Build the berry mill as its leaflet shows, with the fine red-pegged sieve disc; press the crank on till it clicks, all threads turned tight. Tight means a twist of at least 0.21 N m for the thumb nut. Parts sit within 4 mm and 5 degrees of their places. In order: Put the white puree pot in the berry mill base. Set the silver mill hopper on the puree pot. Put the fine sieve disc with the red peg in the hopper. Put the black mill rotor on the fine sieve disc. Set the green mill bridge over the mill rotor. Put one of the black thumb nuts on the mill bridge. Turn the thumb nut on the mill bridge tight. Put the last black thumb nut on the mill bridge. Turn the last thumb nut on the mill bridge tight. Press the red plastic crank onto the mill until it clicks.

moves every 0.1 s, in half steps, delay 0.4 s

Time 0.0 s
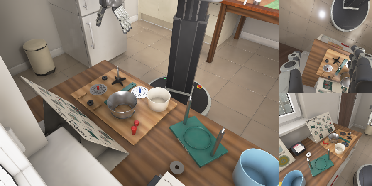C542 R458614519500600500593500462152t500408676i530590678m500590678r470590678e509465546

hold
B505500504
B518500514
B533501527
R499502491 B544502537
B550502541
B548502538
B540501532
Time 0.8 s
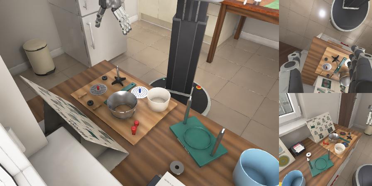C542 R458614507500600499594500466152t500408676i530590678m500590678r470590678e507465537

B526501520
B510500508
R500498506
hold
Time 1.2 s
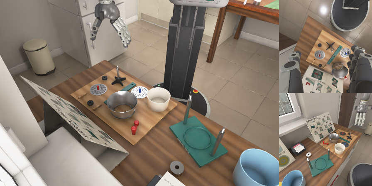C542 R460615473500600500597500478152t500408676i530590678m500590678r470590678e505465509

hold
hold
hold
hold
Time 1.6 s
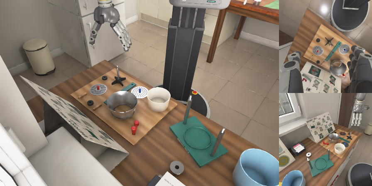C542 R460614471500600500598500479152t500408676i530590678m500590678r470590678e505465506

hold
hold
hold
R512500492500508500500t500505500i500495500m500495500r500495500
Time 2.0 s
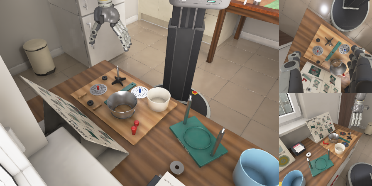C542 R460614470500600500598500479152t500408676i530590678m500590678r470590678e505465506

R525500480500516500500t500512500i500488500m500488500r500488500
R541502467500524500500i500489500m500489500r500489500
R554504457500532500500t500510499i500490499m500490499r500490499
R568508448500540500500t500507499i500497499m500497499r500497499
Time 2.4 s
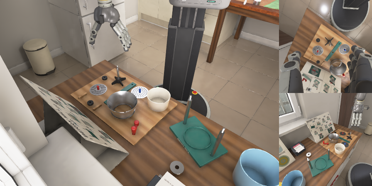C542 R461614469500600500597500476152t500409676i530589678m500589678r470589678e506465505

R579510439500546500500t500503500i500496500m500496500r500496500
R584512435500550500500t500499500i500498500m500498500r500498500
R584516435500550500500t500501500
R582522436500550500500t500499500
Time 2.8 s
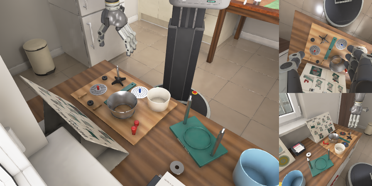C542 R475616458500600500586500449130t500423676i530575678m500575678r470575678e511463497

R580526435500550500500t500506501i500496501m500496501r500496501
R579530437500550500500t500502500i500499500m500499500r500499500
R579536439498550499500t500508501i500496501m500496501r500496501
R575546442498550499500t500500499i500502499m500502499r500502499
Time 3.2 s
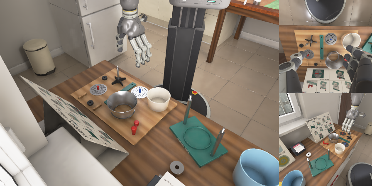C542 R493620444500600500560500420128t500422676i530574678m500574678r470574678e522464483

R569556446500548500500
R557564456500546500500t500497499
R544568466498542499500i500501500m500501500r500501500
R530564480498536499500
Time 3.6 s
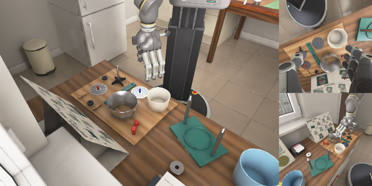C542 R508628432500600500530500405120t500427677i530571679m500571679r470571679e532469468

R515554489498528499500
R507536494498518499500
R503522499498510499500
R499510502
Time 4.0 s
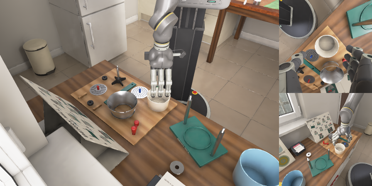C542 R519642424500600501497501400125t500425676i530574678m500574678r470574678e538481454

R499502502500502500500
R500500500
hold
hold
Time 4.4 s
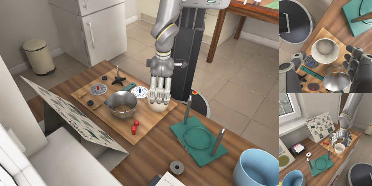C542 R520648423500600500487500401125t500425676i530574678m500574678r470574678e537486451

R497510501
R496522500
R496534500
R497538501497498501500
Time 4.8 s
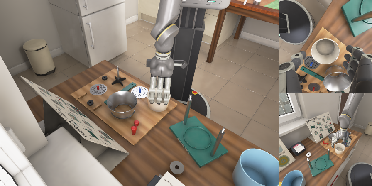C542 R520648423500600500487500401125t500425676i530574678m500574678r470574678e537486450

R499534502
R500528500500500500500
R500520500
R501510498
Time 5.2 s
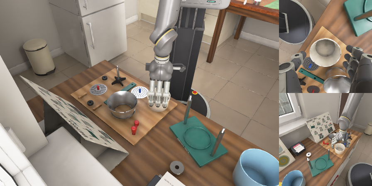C542 R519655424500600500488500401125t500425676i530574678m500574678r470574678e534491448

R500504500
hold
hold
Rt500505500i500496500m500496500r500496500
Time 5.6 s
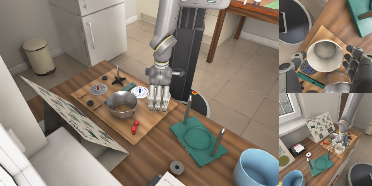C542 R519660423500600500487500401125t500425676i530574678m500574678r470574678e533495446

Rt500513500i500488500m500488500r500488500
Rt500512500i500488500m500488500r500488500
Ri500488500m500488500r500488500
Rt500493500i500488500m500488500r500488500
Rt500495500i500499500m500498500r500499500
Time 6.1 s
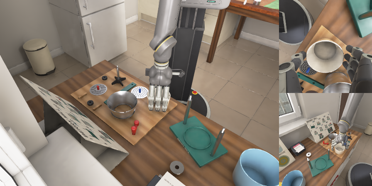C542 R519660423500600500488500401112t500432676i530567678m500567678r470567678e533495446

Rt500503501i500499500m500497500r500499500
Rt500515501i500499500r500499500
R500498500t500517501i500496500m500497500r500496500
R500490500t500518500i500490500m500488500r500490500
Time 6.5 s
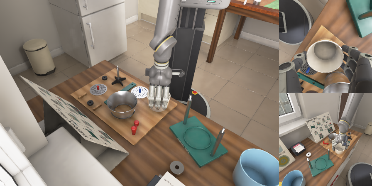C542 R519660423500600500487500401107t500429676i530556678m500560678r470556678e533495446

R500478500i500490500m500484501r500490500
R500460500500502500500m500483501
R501446498500506500500t500515500m500484500
R504432495500508500500i500493500
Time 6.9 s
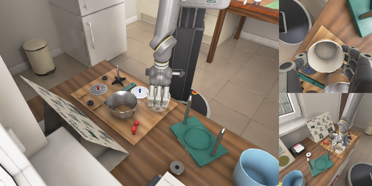C542 R519659423500600500487500401104t500436677i530556678m500564678r470557678e533495446

R507422492500508500500e544442529
R510412485500508500500e555440531
R517408479502510501500e555440535
R523408470502510501500e557448534
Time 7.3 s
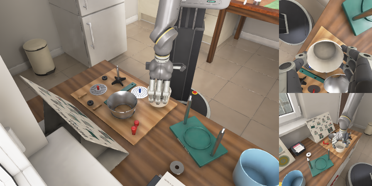C542 R519648423500600499484499401103t500435676i530554678m500562678r470554678e537485451

R528414464500510500500e559458530
R534422453500510500500e555468524
R540430445502510501500
R545442436502510501500
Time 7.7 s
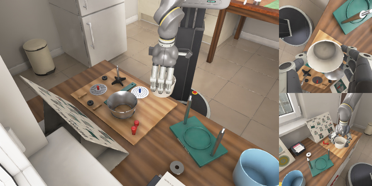C542 R523628418500600499477499403103t500435676i530554678m500561678r470554678e549472459

R552452430501510498500
R555464427501510498500
R556476426500510500500
R557488422500510500500
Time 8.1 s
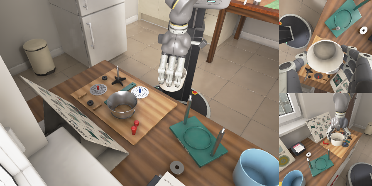C542 R531612406499600500469500405103t500435676i530554678m500562678r470554678e560467463

R557498422500510500500
R552506430500510500500
R545512441498508499500
R537516452498506499500
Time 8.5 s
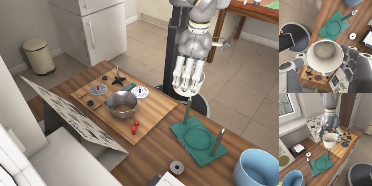C542 R546607387500600501460501408103t500435676i530554678m500562678r470554678e569471458

R525518465497506501500
R515518478
R509514489498502499500
hold
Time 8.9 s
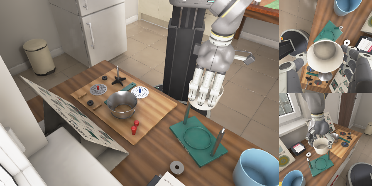C542 R555609376500600501455501411103t500435676i530554678m500561678r470554678e574480451

hold
hold
hold
R500514500
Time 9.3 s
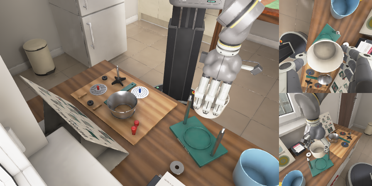C542 R557613373500600500453500412103t500435676i530554678m500562678r470554678e576483449

R498532499
R498548499
R498560499
R498574499497500501500
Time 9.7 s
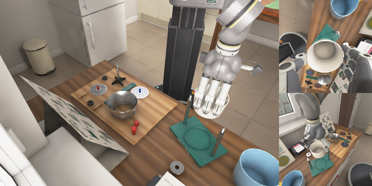C542 R557615373500600500453500412103t500435676i530554678m500561678r470554678e575483448

R497586501
R497592501
R498592499
R500582500
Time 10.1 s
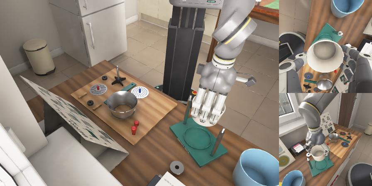C542 R557627372500600500453500412103t500435676i530554678m500562678r470554678e575491443

R501570503
R499552502
R500538500
R500524500
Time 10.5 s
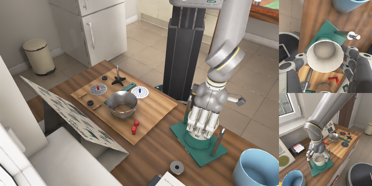C542 R556648372499600500453499412103t500435676i530554678m500562678r470554678e573505437

R499514502
hold
hold
Rt500508500i500497500m500493500r500497500
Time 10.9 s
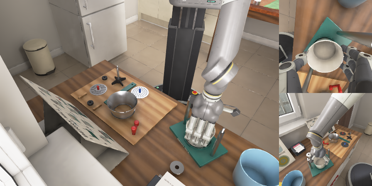C542 R556657372499600499453499412103t500435676i530554678m500561678r470554678e573512434

Rt500501500i500500501m500500501r500500501
R500500500t500499500i500502500m500501500r500502500
R500498500t500498500i500503500m500503500r500503500
R500498500t500496500i500504500m500503500r500504500
Rt500493500i500511500m500508500r500511500
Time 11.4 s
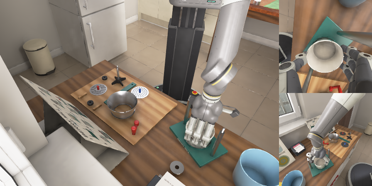C542 R556658372499600498453498412106t500434676i530555679m500563678r470555678e573512434

Rt500485499i500519500m500515500r500519500
Rt500485500i500520500m500515500r500520500
Rt500491500i500514499m500509500
Rt500497500i500506499r500506499
Rt500501500
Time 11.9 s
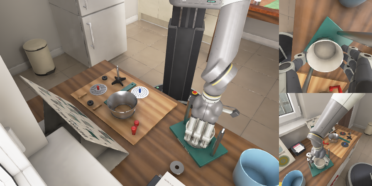C542 R556657372499600499453499412121t500426676i530566679m500571678r470566679e573512434

R500492500t500497500i500505500m500503500r500505500
R500478500t500489500i500509500m500510500r500509500
R499460502i500509500r500509500
R499444502500502500500i500506500m500506500r500506500e513460516
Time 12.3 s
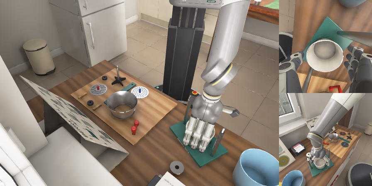C542 R556657372499600499453499412139t500418676i530579678m500580678r470579678e572512434

R492428503500506500500i500503500r500503500
R482416508500508500500
R465414518502510501500
R446424528503512499500
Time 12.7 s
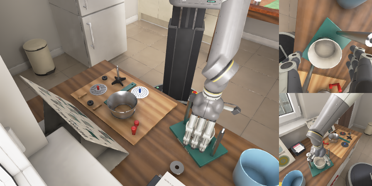C542 R556651373499600499453499412152t500408676i530589678m500590678r470589678e574506436

R433440533501512498500
R420458539502510501500
R414474541502510501500
R412486542503512499500
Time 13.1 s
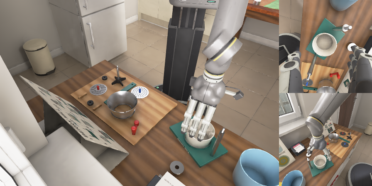C542 R551633375499600499447498415152t500407676i530591678m500590678r470591678e572491443

R411496544503512499500
R410506546500512500500
R411512544500512500500
R411516544500510500500
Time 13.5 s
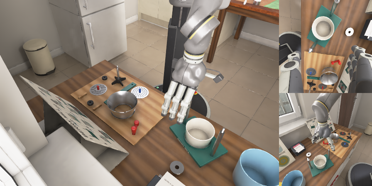C542 R530624385500600499439499421152t500407676i530591678m500590678r470591678e562484447

R414522543500510500500
R414528543502512501500
R416532542502512501500
R419536541500510500500
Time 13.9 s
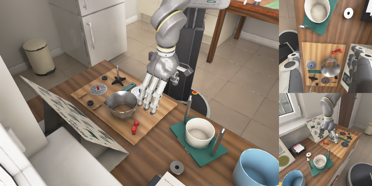C542 R510627395500600499433500426152t500407676i530591678m500590678r470591678e550484449

R422542540500510500500
R427544535499510502500
R443544529499510502500
R461542521500508500500
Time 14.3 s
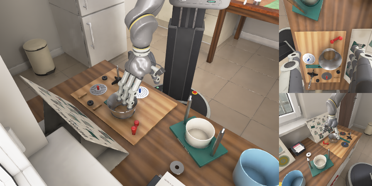C542 R494633404500600500427500432152t500407676i530591678m500590678r470591678e537489448

R476534512e481528493
R487526506499504502500
R497514503
R499504502
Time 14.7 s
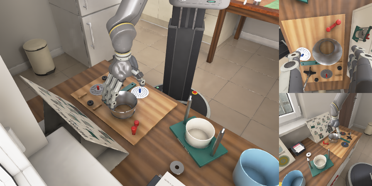C542 R478644411500600500422501438152t500407676i530591678m500590678r470591678e526496448

R500500500
hold
hold
R500510500
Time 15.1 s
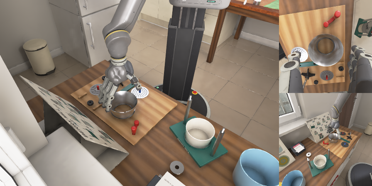C542 R477647412500600500421500439152t500407676i530591678m500590678r470591678e525499447

R497522501
R498532499
R498536499498498499500
R500534500
